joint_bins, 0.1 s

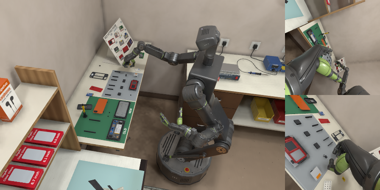R joints 56 14 -28 67 43 -78 -13, 645 -125 92, 1 0 -100, 81 58 1, 9, tips 18 30 106, 18 64 107, 6 43 74, -10 40 66, -22 39 60. L joints -37 -8 97 135 137 -88 57, 119 347 266, 57 -77 28, -81 -49 32, 96, tips 15 12 123, 21 -106 124, 4 -106 125, -13 -107 122, -28 -104 102. Torso joints 414. Base. Camera -53 1158 1193, 29 -65 -70, -91 -42 2

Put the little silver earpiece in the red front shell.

128 126 128 122 129 132 123 25 128 128 128 128 128 128 128 128 128 128 128 128 128 128 128 128 128 128 128 128 128 128 255 128 128 128 128 128 128 128 128 128 128 128 128 128 128 128 128 128 128 128
